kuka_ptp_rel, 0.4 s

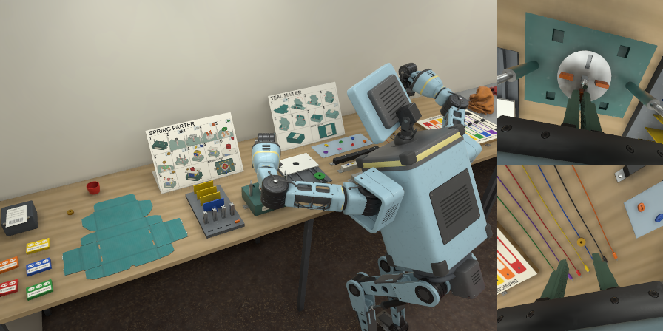R joints 138 65 -91 66 -89 105 -151, 533 -571 979, 0 0 -100, 48 88 0, 40. L joints 127 55 -90 94 93 -94 26, 548 341 896, 0 0 -100, 22 98 0, 5. Torso joints 330. Base. Camera -564 1241 2002, 66 -48 -58, -59 -80 -1

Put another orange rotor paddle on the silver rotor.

L: PTP_REL {A1 -0.12, A2 0.01, A3 -0.02, A4 0.01, A5 -0.07, A6 0.11, A7 -0.01}
L: GRIP(0.0)
